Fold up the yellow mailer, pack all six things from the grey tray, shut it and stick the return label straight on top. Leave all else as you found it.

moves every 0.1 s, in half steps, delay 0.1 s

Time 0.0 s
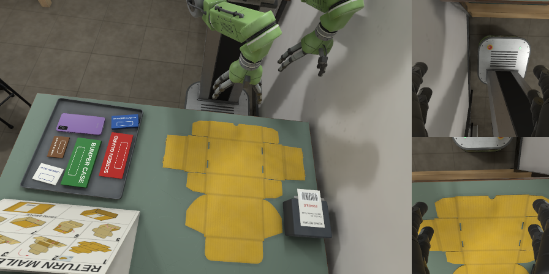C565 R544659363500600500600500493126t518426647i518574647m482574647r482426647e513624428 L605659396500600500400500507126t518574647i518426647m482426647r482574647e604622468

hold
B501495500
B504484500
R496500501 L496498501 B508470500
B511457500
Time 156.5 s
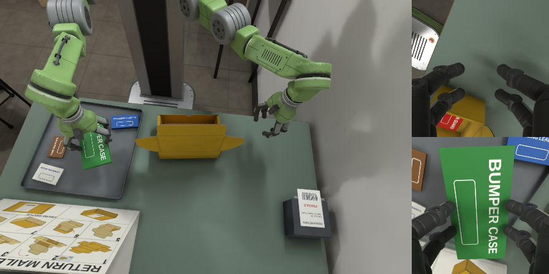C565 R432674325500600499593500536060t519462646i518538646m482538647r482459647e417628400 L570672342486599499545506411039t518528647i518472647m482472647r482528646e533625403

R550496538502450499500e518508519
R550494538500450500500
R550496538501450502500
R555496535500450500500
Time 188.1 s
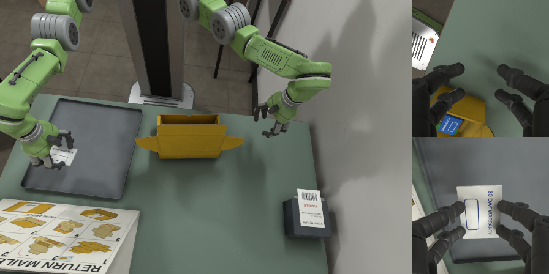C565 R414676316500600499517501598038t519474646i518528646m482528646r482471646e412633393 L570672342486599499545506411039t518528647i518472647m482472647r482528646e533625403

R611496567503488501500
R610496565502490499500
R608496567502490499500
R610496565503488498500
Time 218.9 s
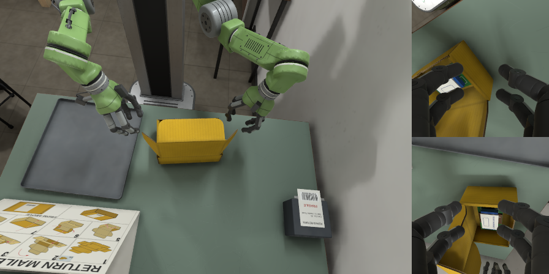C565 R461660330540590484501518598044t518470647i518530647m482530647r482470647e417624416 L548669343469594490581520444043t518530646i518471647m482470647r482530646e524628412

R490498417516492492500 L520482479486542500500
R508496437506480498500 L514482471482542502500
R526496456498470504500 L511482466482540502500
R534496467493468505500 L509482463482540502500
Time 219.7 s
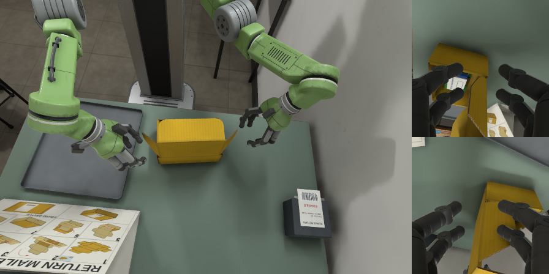C565 R467660309542591503472509596044t518470647i518530647m482530647r482470647e423608383 L554662328459590489531503405043t518530646i518471647m482470647r482530646e535618399

L497484461481540501500
L486488461486540497500
L473492460489540495500
L468494464494536495500
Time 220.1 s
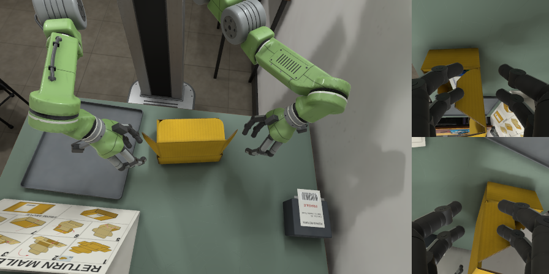C565 R467660309542591502473510596044t518470647i518530647m482530647r482470647e423608383 L551660318456589494497492400043t518530646i518471647m482470647r482530646e539610388

L471496471494530495500
L481496486496518498500
L492496498499506498500
hold
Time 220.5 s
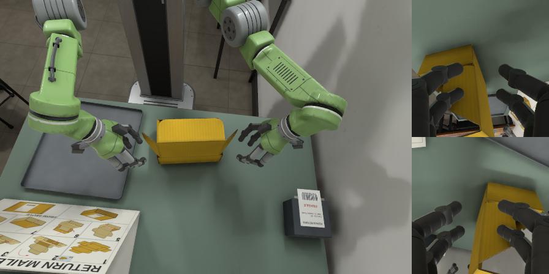C565 R467660309542591503473510596044t518470647i518530647m482530647r482470647e423608383 L548660314457590499482490402043t518530646i518471647m482470647r482530646e538607383

hold
hold
hold
hold
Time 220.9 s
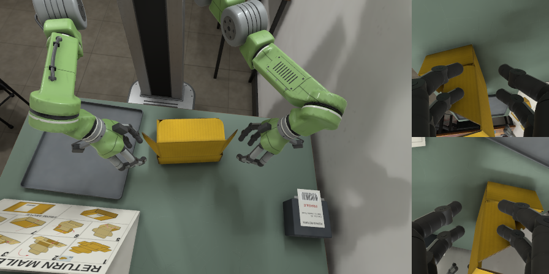C565 R467660309542591502473510596044t518470647i518530647m482530647r482470647e423608383 L548659314457590498483490402043t518530646i518471647m482470647r482530646e537607383

R498500501
hold
hold
hold
R499494503497496499500 L493496507497500499500
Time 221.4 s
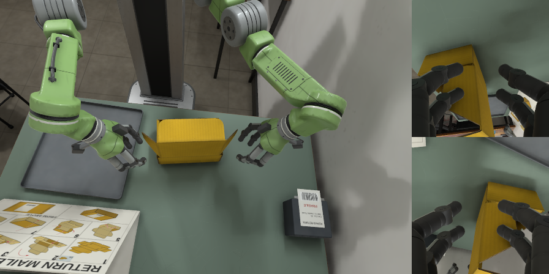C565 R467660309542591502473510596044t518470647i518530647m482530647r482470647e423608383 L548660314457590498483490402043t518530646i518471647m482470647r482530646e537607383

R504492502496492498500 L487492509494500499500
R506490505494492499500 L485490510494502499500
R508490512496492501500 L486490512494504499500
R514492517496494501500 L480492514494506499500
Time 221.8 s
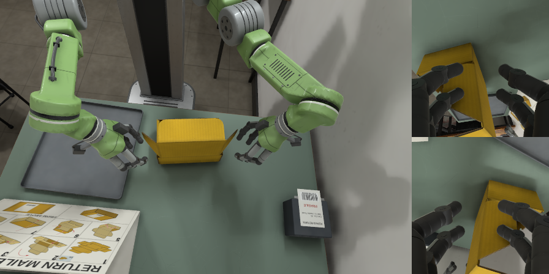C565 R468658309543590502468513594044t518470647i518530647m482530647r482470647e424608384 L546658315458591496482487403043t518530646i518471647m482470647r482530646e535609386

R522492519496494501500 L474490515496506498500
R527492518496494501500 L467492515497506499500
R532490515496492501500 L465492512497508499500
R532492515496492501500 L463494510497508499500
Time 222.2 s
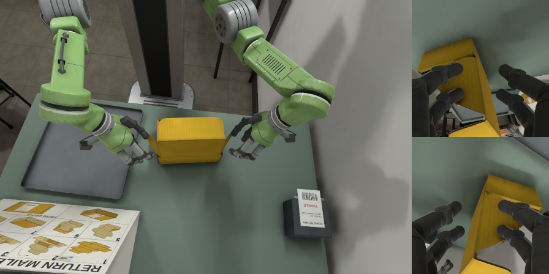C565 R473657312542591501464515592044t518470647i518530647m482530647r482470647e425609386 L541657317459591495478484404043t518530646i518471647m482470647r482530646e532611389

R526494514496492501500 L468494510496508498500
R522496514497494499500 L473496511497506499500
R517498515498494501500 L479498512498506501500
R510504522 L484504518500504500500
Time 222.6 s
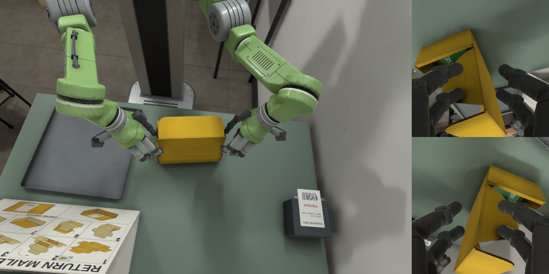C565 R479656315541591501459518590044t518470647i518530647m482531647r482470647e428609387 L535656319459591495472482406043t518530646i518471647m482470647r482530646e529612392

R503512529500496500500 L490512528502504499500
R499522537502498499500 L493520536
R497528538504498499500m500499500 L494526538503500501500m500501500
R496528534 L496528534504500499500
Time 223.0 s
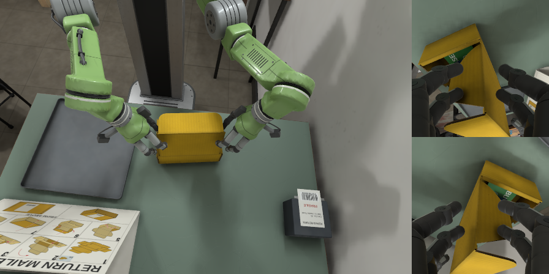C565 R480660321541591503456517588044t518470647i518530647m482531647r482470647e428614392 L533660324460591496470483406043t518530646i518471647m482470647r482530646e526615397

R496528527504500499500 L498528528504500499500
R495528521506500501500m500499500 L499528520506500501500
R494528516506500501500 L498528516506500501500
R495526513504500499500m500498499 L499526513504500499500
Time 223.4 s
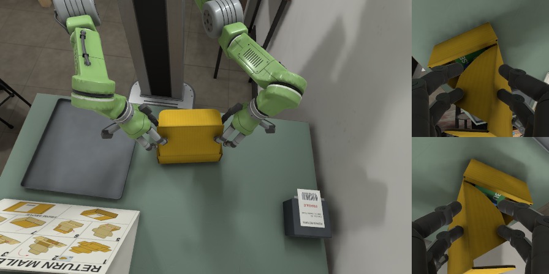C565 R479665326541591505456514589044t518470647i518530647m482530647r482469647e427616394 L533665329459591499470485406043t518530646i518471647m482470647r482531646e525617399

R496524512504500499500r500502500 L499524513504500499500
R495522511506500501500r500503500 L500522510504500499500
R496522508506500501500 L500520507504500499500m500502499r500497500
R496520505506500501500m500498500 L502520506504502499500
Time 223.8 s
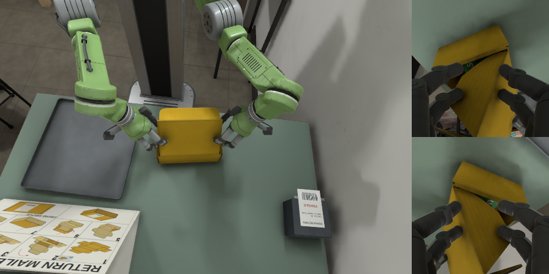C565 R479670328541591509456511589044t518470647i518530647m482530646r482468647e427618395 L533670331459591502469489405043t518530646i518471647m482469647r482532646e525619400

R496518505506498501500r500504500 L501518504504502499500m500503499
R497518502504496502500 L499516503504504499500r500496501
R495516503504494502500 L499514503506506498500
R496512508507492510500r500504500 L500512507508508490500m500503500
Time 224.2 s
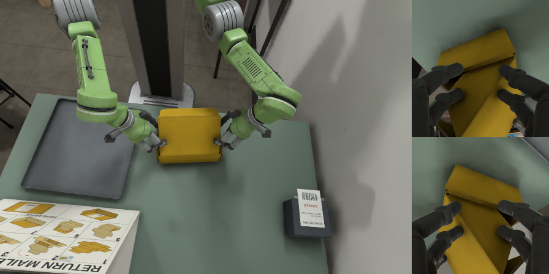C565 R478675328540591513454507588044t518470647i518530647m482531646r482469647e427618393 L534675332459591507467492406043t518530646i518471647m482469646r482531647e526619397

R495510513507492517500 L500510514509508482500
R496508512501496516500m500499500 L499508513505504482500m500502500r500496499
R498506511496498512500m500501500r500504499 L498506511501502487500m500499500
R498504511495500511500 L498504511498500489500
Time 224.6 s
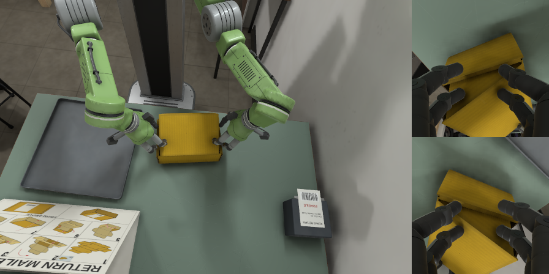C565 R477677330531593517450501587044t518470647i518530647m482529646r482469647e430616391 L534677333467594512463499407043t518530646i518471647m482472646r482531647e524619397

R497504509497500509500r500504499 L498504511496500491500
R497504507
hold
R499500503
